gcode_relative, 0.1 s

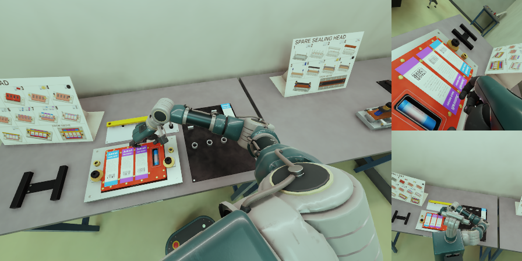R 503 -14 937, 4 0 -100, 28 96 2, 34, tips 15 13 110, 16 80 111, 6 44 74, -10 42 63, -22 40 58. Base. Head -30 56. Camera 115 -39 1541, 48 -28 -83, -50 -87 0

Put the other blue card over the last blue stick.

G91 G1 X0.3 Y-23.1 Z-0.4
